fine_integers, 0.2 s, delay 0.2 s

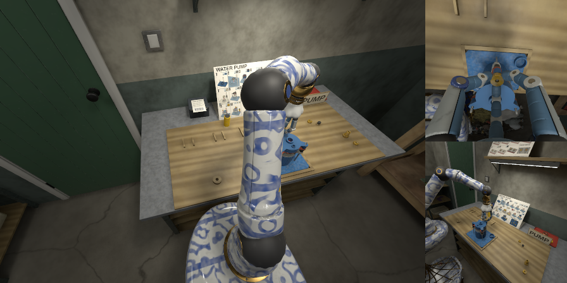R 444 -308 169, 0 0 -100, -45 -89 0, 19, tips 0 -16 146, 17 10 147, -14 9 146. Base. Camera 15 131 704, 62 -17 -77, -26 -97 0
44367,-30764,16903,30542,-7258,84,1918,0,-1630,14637,1670,1037,14678,-1428,888,14584,0,0,0

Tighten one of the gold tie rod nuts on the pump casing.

44563,-30619,16922,24296,-19970,153,442,0,-520,14118,131,-8,13813,-137,67,13842,-19,19,3
